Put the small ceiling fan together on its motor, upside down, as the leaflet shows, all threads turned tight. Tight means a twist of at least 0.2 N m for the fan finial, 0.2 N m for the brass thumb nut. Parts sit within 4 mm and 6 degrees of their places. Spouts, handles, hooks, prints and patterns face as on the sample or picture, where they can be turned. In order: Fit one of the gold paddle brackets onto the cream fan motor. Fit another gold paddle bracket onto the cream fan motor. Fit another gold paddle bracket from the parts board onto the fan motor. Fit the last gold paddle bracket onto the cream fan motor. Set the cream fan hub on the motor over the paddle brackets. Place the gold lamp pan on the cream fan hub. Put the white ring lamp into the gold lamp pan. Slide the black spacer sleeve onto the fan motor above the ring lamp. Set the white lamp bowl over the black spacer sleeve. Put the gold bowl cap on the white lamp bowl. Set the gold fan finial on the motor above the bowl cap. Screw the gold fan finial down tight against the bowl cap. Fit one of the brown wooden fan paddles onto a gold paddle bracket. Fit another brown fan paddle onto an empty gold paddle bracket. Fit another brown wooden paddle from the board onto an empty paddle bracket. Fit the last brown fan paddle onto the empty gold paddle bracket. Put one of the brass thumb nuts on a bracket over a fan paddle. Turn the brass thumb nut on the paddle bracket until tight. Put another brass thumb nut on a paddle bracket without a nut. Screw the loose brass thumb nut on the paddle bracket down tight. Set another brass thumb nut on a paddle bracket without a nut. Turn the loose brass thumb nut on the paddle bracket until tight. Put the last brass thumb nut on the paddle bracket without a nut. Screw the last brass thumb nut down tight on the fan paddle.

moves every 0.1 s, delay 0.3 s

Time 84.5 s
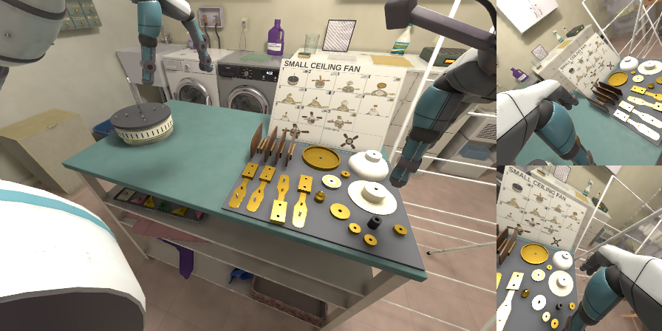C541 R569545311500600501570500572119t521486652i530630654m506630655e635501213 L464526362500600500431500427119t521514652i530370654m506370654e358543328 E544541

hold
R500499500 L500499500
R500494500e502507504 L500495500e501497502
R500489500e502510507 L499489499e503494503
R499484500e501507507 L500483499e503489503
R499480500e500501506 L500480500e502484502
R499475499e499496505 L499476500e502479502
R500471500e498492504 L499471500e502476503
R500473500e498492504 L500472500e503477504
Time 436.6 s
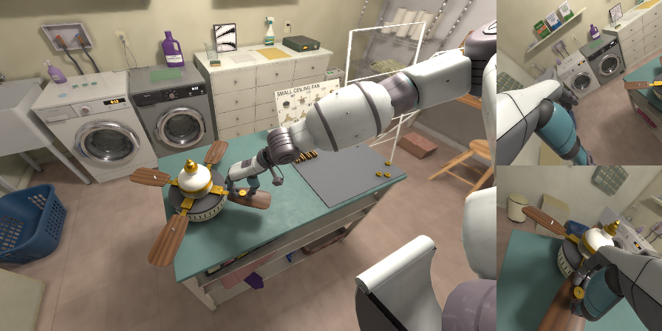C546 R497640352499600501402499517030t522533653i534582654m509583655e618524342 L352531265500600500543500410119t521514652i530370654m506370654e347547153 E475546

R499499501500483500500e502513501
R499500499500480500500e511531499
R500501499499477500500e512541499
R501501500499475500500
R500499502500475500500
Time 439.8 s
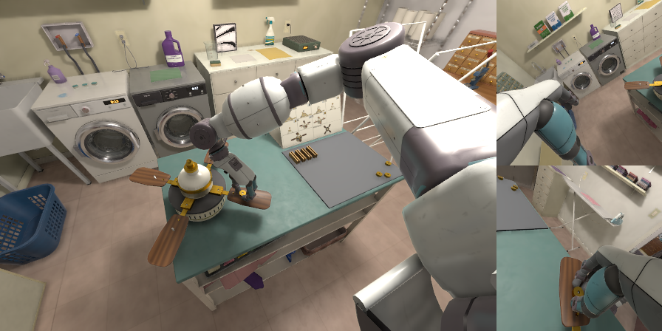C546 R496640352500600500578500437018t522538654i534577655m509576655e568534361 L352531265500600500543500410119t521514652i530370654m506370654e347547153 E475546

R501500501500546501500t503527490i498488495m499489494e536505493
R501500501500552501500t503525491i498488495
R502500500500554501500t503525491i497486495m499488495e551506487
R502499500500554501500e553502483
R502499500500554502500e554499480
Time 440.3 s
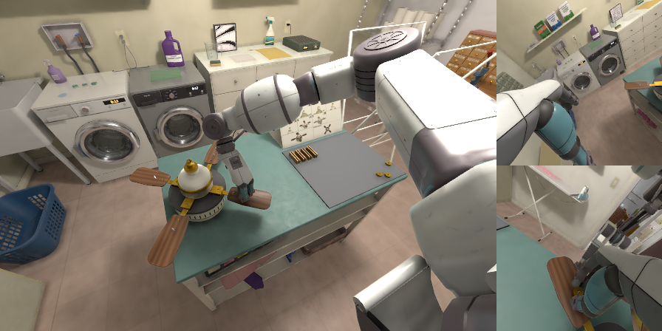C546 R497640352500600501535501406014t522541653i534576655m509575654e578535359 L352531265500600500543500410119t521514652i530370654m506370654e347547152 E475546

R502500500500554502500
R502500499500554502500e551495476
R501499500500549501500
R501499500500542501500
R501500499501537501500e522485486
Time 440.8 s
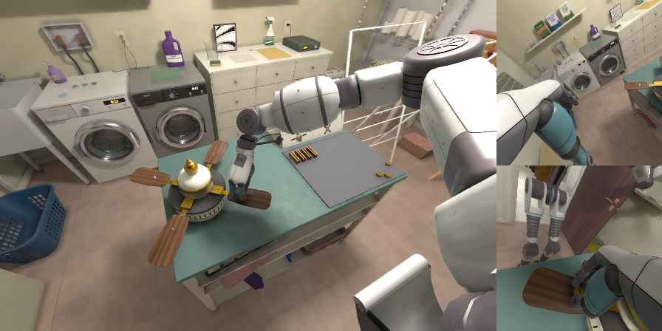C546 R497640353501600501445501417013t522541653i534576654m508574654e603536351 L352531265500600500543500410119t521514652i530370654m506370654e347547153 E475546

R501500500501532501500
R501500500501526501500
R501500500501522501500
R500500499501521501500e508496494
R500500499500521500500e514513492
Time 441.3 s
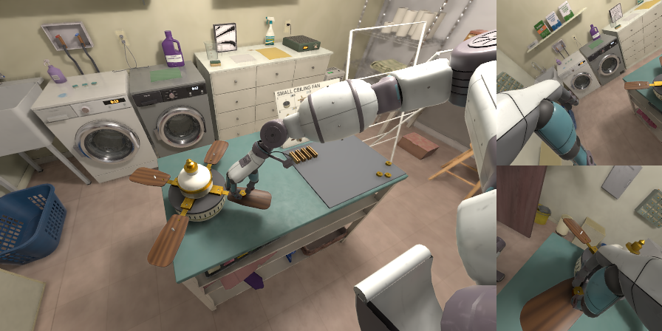C546 R497640352500600500403500475013t522541653i534576655m508574654e617530343 L352531265500600500543500410119t521514652i530370654m506370654e347547153 E475546

R500500499500522500500e520530489
R500500499500524500500t501522493i498487496m500490496e521537488
R500500499501527500500t502524491i498486495m500489495
R500500499501528500500
R500500499501531500500
